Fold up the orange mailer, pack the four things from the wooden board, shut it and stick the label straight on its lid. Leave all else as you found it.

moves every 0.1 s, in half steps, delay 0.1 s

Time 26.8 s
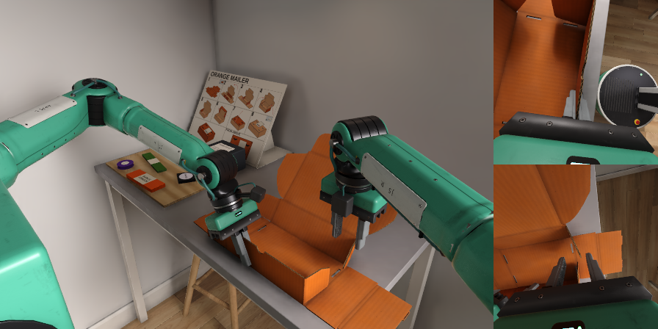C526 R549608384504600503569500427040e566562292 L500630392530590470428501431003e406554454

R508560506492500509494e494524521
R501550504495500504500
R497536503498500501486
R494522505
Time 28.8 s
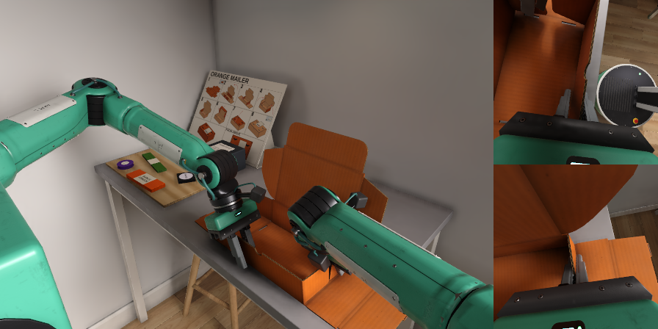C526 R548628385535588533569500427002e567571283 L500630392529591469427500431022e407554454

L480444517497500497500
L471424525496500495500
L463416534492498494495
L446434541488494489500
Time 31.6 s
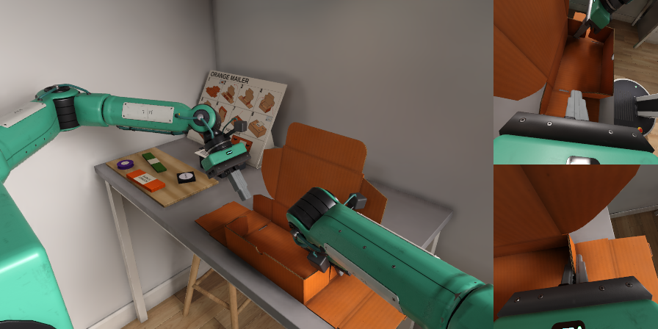C526 R547629385535587533569500427002e567571283 L499608427547576455431500428000e381559458

L521502592500490500500e518504500
L536518572
L545534543
L544550505503498500500
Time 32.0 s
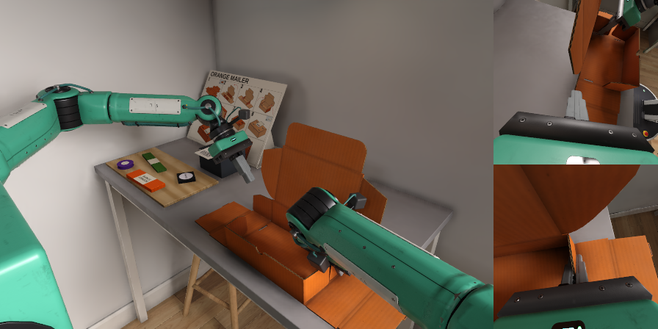C526 R547629385535587533569500427002e567571283 L503609447550576459437499422000e384559458

L535554473502496499500
L502542456502488499500
L470524452500480500500
L462506453500474500500
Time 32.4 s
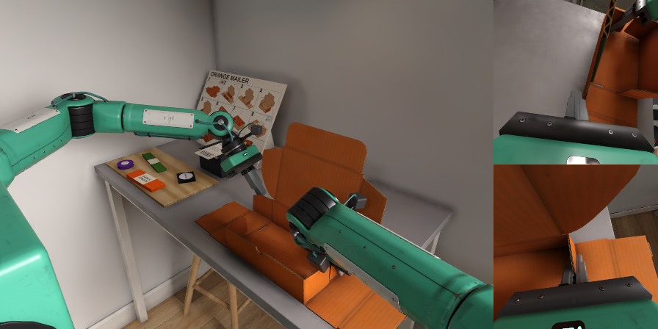C526 R547629385535588533569500427002e567571283 L509620444551577462440500420000e389564457

L472502453500472500500
L487500448500472500500
L497500444500474500500
L515500437500476500500e531460497
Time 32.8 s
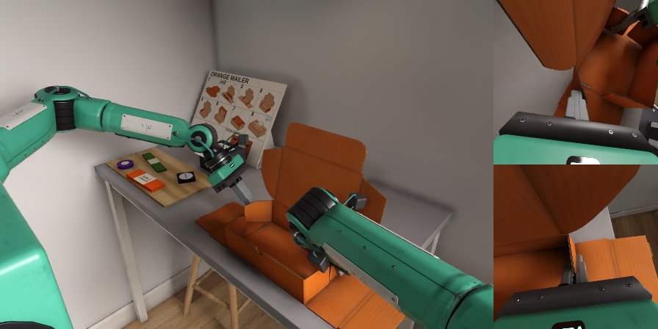C526 R547629385535588533569500427002e567571283 L503621434559576473458500409000e380558458

L532500433500478500500
L551498446500478500500
L561500463498480501500
L559500486498488501500
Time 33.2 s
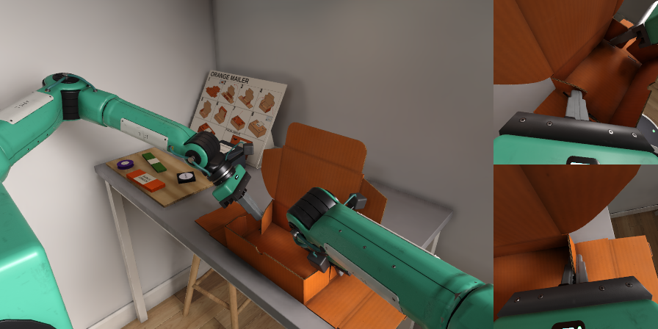C526 R547629385535588533569500427002e567571283 L509620421562576484474501403000e390551457

L545496503e542498493
L514480504500504500500e510488497
L485460495502510499500e480482501
L471452491502510499500e466480503
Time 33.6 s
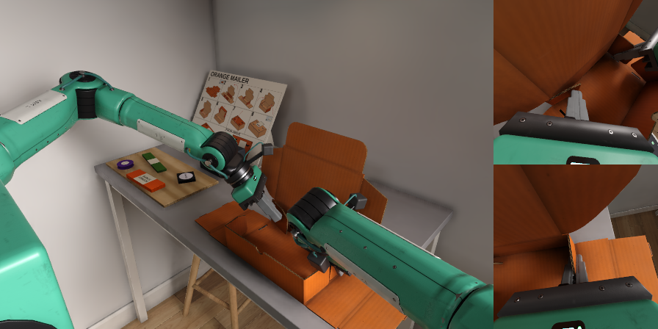C526 R547629385535588534569500428002e567571283 L518619419562577486478500402000e399550455

L472458489500510500500
L484476493
L495492497
hold
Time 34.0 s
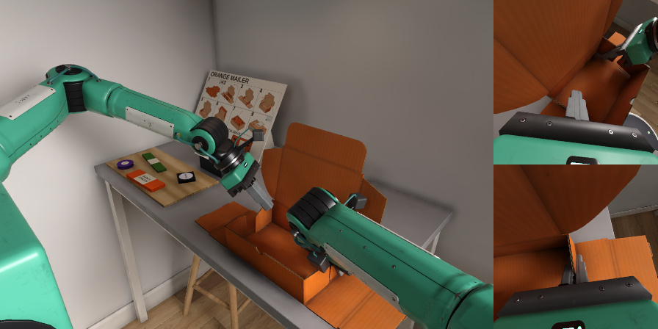C526 R547629385535588533569500428002e567571283 L512611418562577482472501404000e393546456

hold
hold
hold
hold
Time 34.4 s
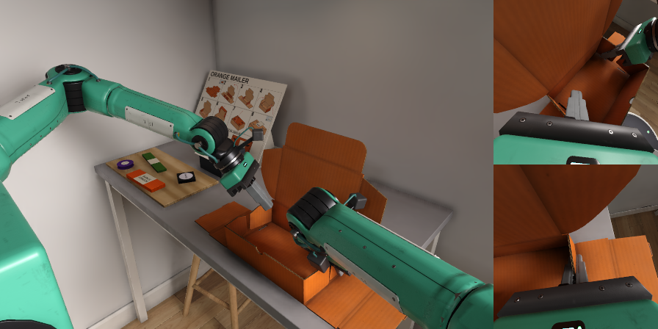C526 R547629385535588533569500427002e567571283 L512610418562577482472500404000e393546456

L503502500
hold
hold
hold
L479494510490498503500
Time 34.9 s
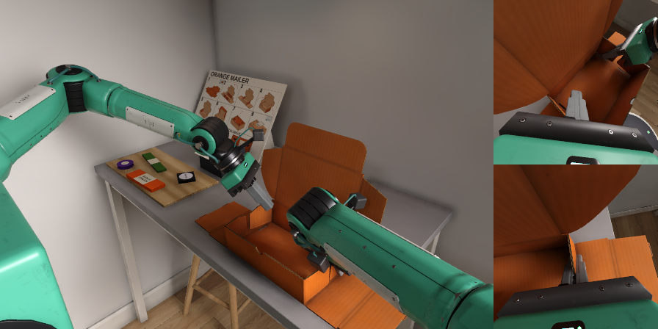C526 R547629385535588533569500427002e567571283 L513611418562577482472500404000e393546456

L457488524477496507500
L438482538468494509500
L426480545462492511500
R500522497507500505500 L421480549459488514500
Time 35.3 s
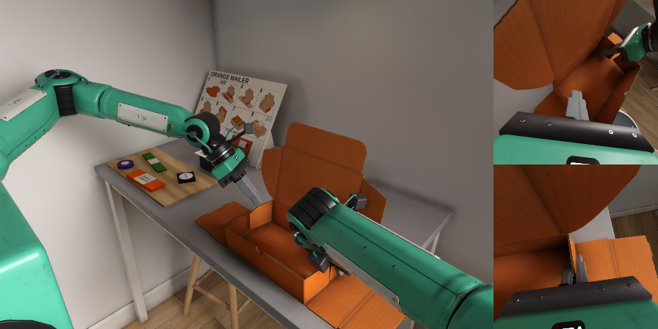C526 R547629385535588533569500428002e567571283 L506609422560576475474489404000e383550457

R500520497511500509500 L422482551458484515500
R500518497513500512500 L431492552459474517500e431518493
R499516498512500511500 L439504555462464517500e438506490
R499516498508502506500 L450514556466460519500e450506491
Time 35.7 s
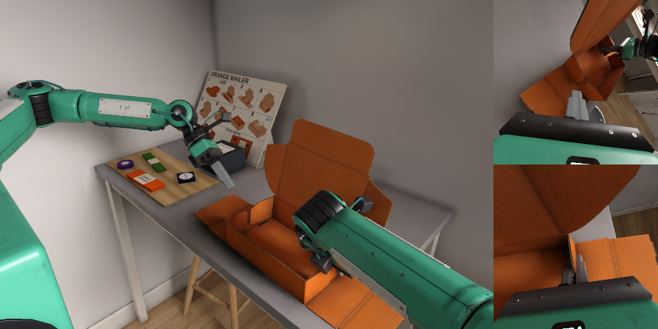C526 R547629385530587539569508428002e567572279 L488605434556571458491454411000e365556456

L459518554469456519500
L463520553469454519500
R499516498503500500500 L464526550470454520500
L470538545475460517500
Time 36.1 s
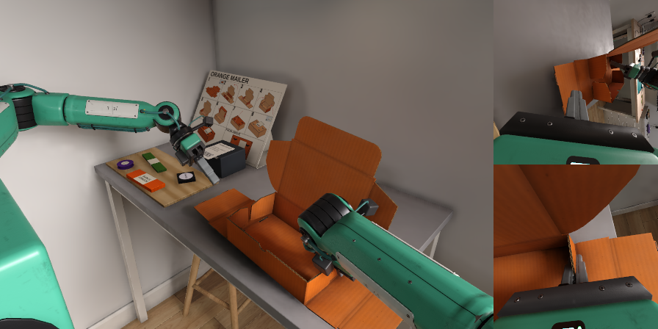C526 R548629385528587541568512428002e567573277 L479608445560569459521437426000e354557454

L478554535481468514500
L487566519489482509500
L500566500497494503500
L523546475e528508508
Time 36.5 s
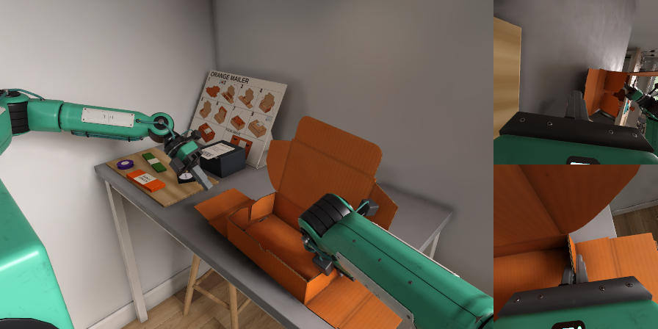C526 R548629385528587541568512428002e567573277 L473620454562569463548429448000e351560453

L542522453e540494510
L552506444
L552500444502498499500
R499518498496500495500 L551486448504496499500
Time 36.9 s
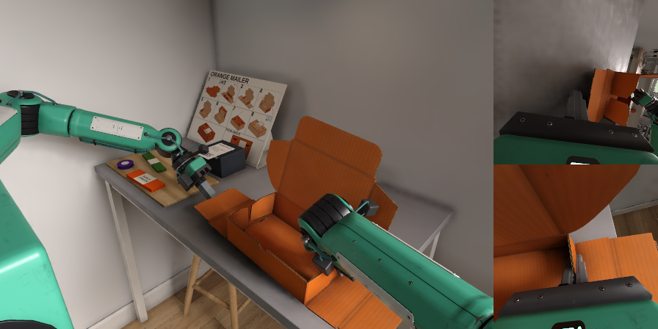C526 R548629385528587541568513428002e567573277 L480627446562569463548429448000e358561455

R499520498491500489500 L546472452506494498500
R499522498488500489500 L543460461510494499500
R499524498488500489500 L537452466514492501500
R499524498493500492500 L533448471520492504500
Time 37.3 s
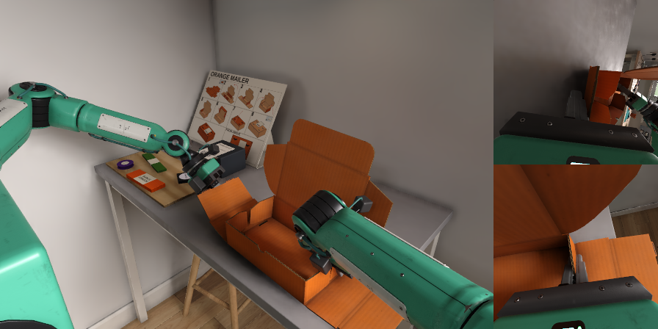C526 R547629385531587537569506428002e567572281 L489623437564569467549430448000e367555456

L530450477522492507500
L528454481522492507500
L525458483522492507500
L524462482523494509500e548452488
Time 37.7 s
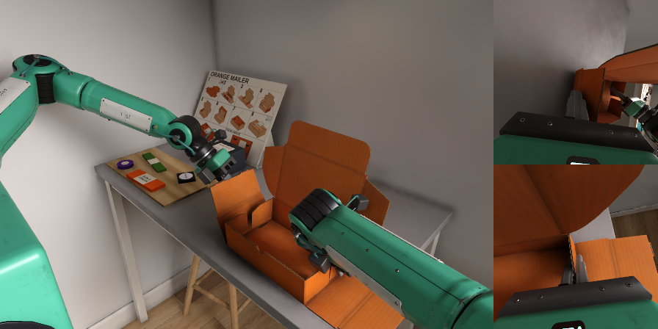C526 R547629385534588535569502428002e567572282 L497611431563576484555442440000e376538454

L527466482523494509512
L528474481522494507500
L530484480521494506538
L530504480520496504500
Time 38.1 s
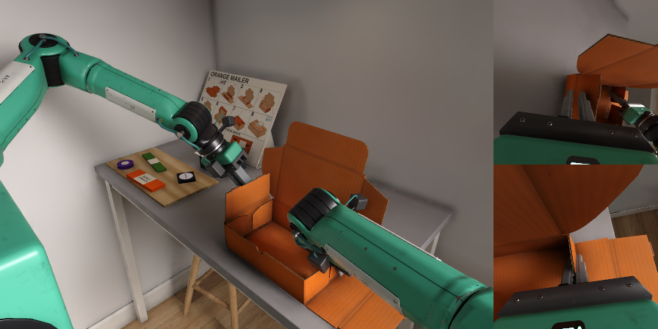C526 R547629385534588534569501428002e567571283 L502604427558581500561457434012e387527451

L530526482518496503526
L525544486514496504500e560502490
L519554492511498506500e557514493
L513554500512500508497e549518495
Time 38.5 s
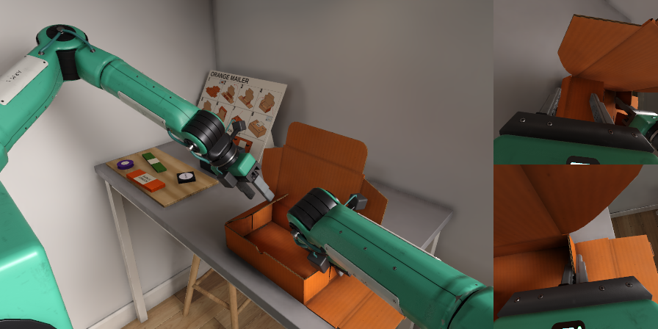C526 R547629385535588533569500427002e567571283 L508609424555582513565468431058e400524448

L508552503512500511493e546528498
L504542505513500512500
L504530505513500510497
L504520505513498510500
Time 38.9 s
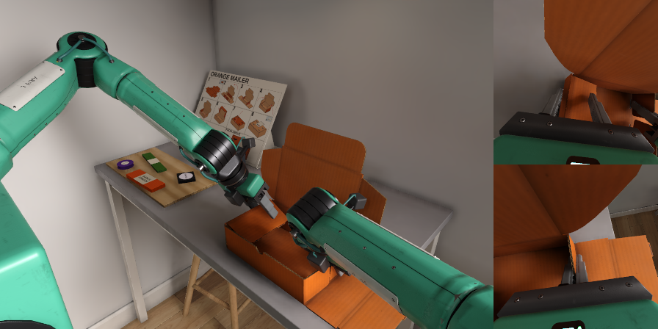C526 R547629385535588533569500428002e567571283 L510619424549585520566479428052e409528447

L501516507515498511497
L501512507516500510500
L501512504515500508497e528508492
L501512504513500510500e526510493
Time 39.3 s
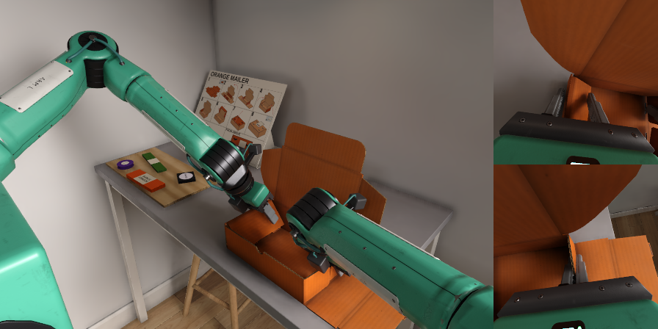C526 R547629385535587533569500428002e567571283 L511622425544585530567491427046e416528444

R502522499500502500500 L501512504513500510500
L500510503512500508500
L500510503511498509497
L500510503511498509500
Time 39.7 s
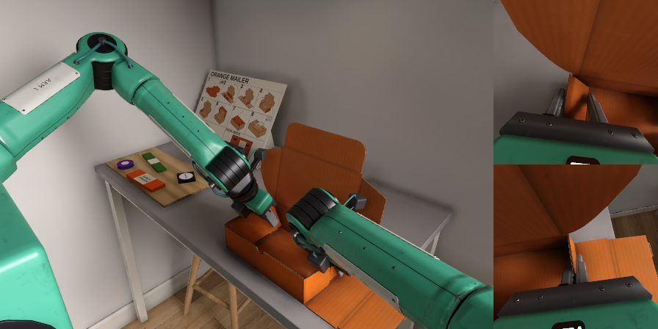C526 R547629385535587533569500428002e567571283 L511625425539584538568502426043e421529443

L498508504509500508486e516512497
L497506505
L495508504501500502490
L492508507503500503490
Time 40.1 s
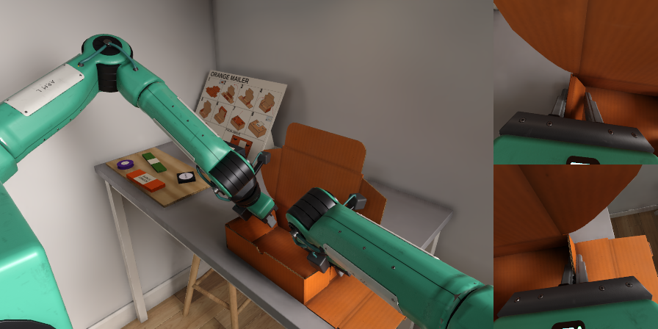C526 R547629385535587533569500427002e567571283 L511626426535583543568509427031e424530442

L491508508503500503490
L488508510504498505490
L486510512504498507490
L488510510504496507490
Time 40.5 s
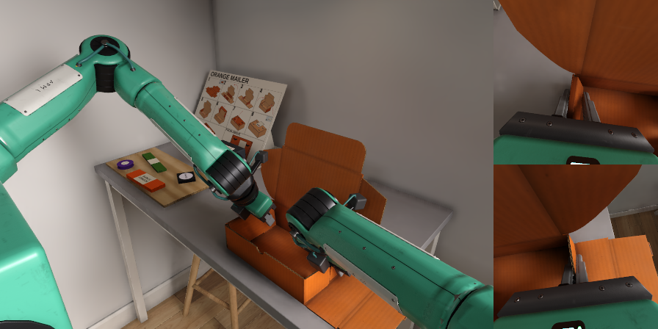C526 R547629385535587533569500427002e567571284 L511625427537583541567507426024e422530443

L489510509504496507490
L491510508504498507490
L492512507505498506491
L494512505504498507492
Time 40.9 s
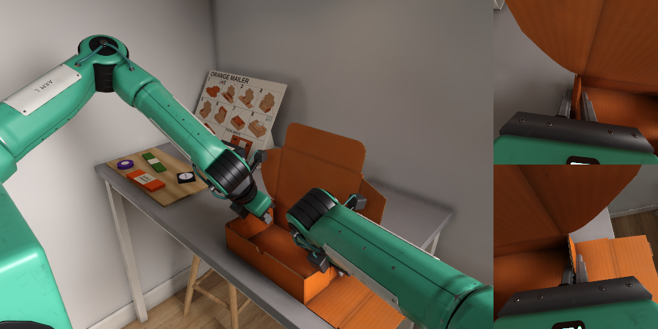C526 R547629385535587533569500427002e567571284 L510625427537583541567507426016e421530443

L495510504504498507493
L497510503504498507494
L497512503504498505497
L497516503
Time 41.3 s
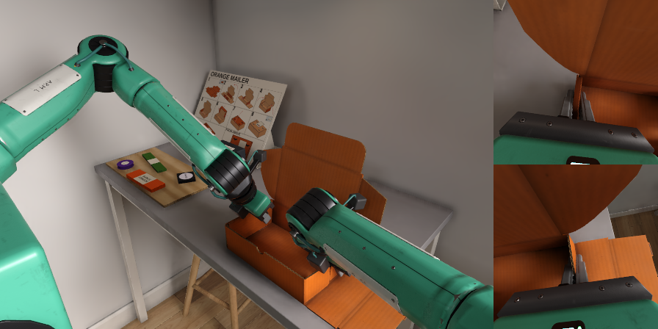C526 R547629385535587533569500427002e567571284 L510625428536583542567508426012e421530443

L497522503502498506507e513526502
L497528503502498506507e509538508
L497530503501498504507e505534509
L497534503e510530505
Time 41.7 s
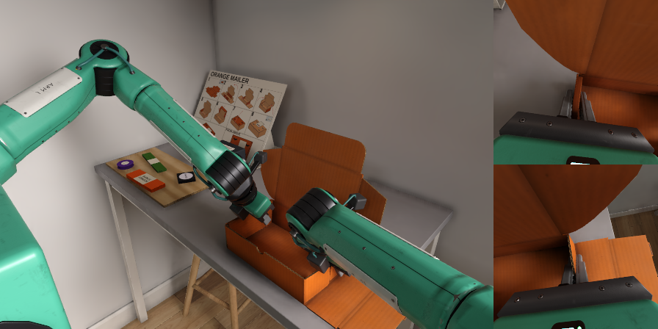C526 R547629385535587533569500427002e567571284 L509626428535584542568509427014e421533444

L498534504506500500507
L498534504
L501534504
hold
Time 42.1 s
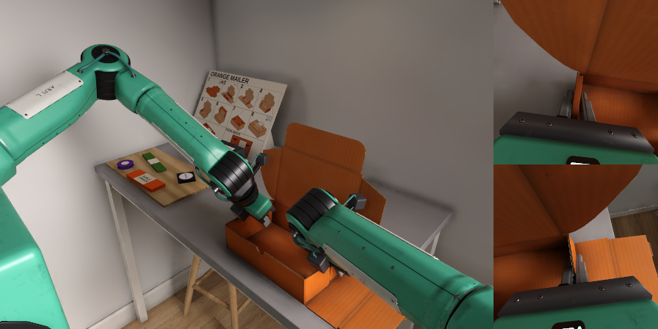C526 R547629385535587533569500427002e567571284 L509628428532585541568509427015e421535445

hold
R503516500500500500510
R506508500500500500511
R507500502
